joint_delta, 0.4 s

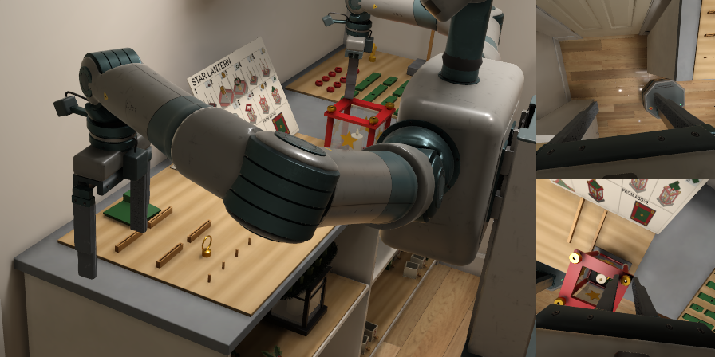R joints 59 88 -61 77 -90 88 156, 440 -765 200, 0 0 -100, 21 -98 0, 31. L joints -8 112 19 118 114 -89 33, 426 475 392, 0 0 -100, 0 -100 0, 128. Torso joints 787. Base. Camera -131 1378 1068, 31 -83 -47, -92 -38 8

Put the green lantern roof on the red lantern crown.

R526481536606486563514515 L499501500499500501500500 B500500500
